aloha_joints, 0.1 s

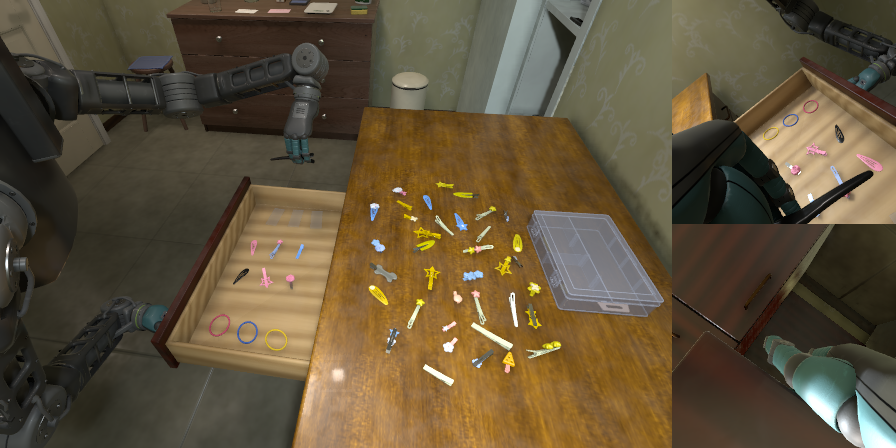R joints -21 3 -64 73 -109 -109 -64, 182 -86 651, 58 -41 71, 57 -42 -71, 0, tips 65 95 80, 23 81 105, 5 85 111, -13 80 106. L joints 64 23 -50 71 95 -107 -85, 547 112 851, 0 0 -100, 64 77 0, 7, tips 16 -33 124, 22 -55 126, 5 -55 125, -12 -50 122. Torso joints 208. Base. Camera 297 -628 1355, 31 65 -69, 90 -44 -2
[1.110, 0.401, -0.868, 1.231, 1.653, -1.863, -1.476, 0.07, 0.016, -0.033, 0.124, 0.022, -0.055, 0.126, 0.005, -0.055, 0.125, -0.012, -0.050, 0.122, -0.375, 0.046, -1.111, 1.281, -1.910, -1.907, -1.122, 0.00, 0.065, 0.095, 0.080, 0.023, 0.081, 0.105, 0.005, 0.085, 0.111, -0.013, 0.080, 0.106, 0.208, 0.000, 0.000, 0.000]

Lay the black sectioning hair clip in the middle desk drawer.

[1.104, 0.408, -0.867, 1.242, 1.655, -1.864, -1.474, 0.00, 0.015, -0.047, 0.120, 0.021, -0.045, 0.122, 0.005, -0.052, 0.124, -0.012, -0.048, 0.121, -0.381, 0.037, -1.121, 1.278, -1.914, -1.909, -1.115, 0.00, 0.065, 0.095, 0.080, 0.023, 0.076, 0.103, 0.005, 0.080, 0.111, -0.013, 0.072, 0.104, 0.208, 0.000, 0.000, 0.000]
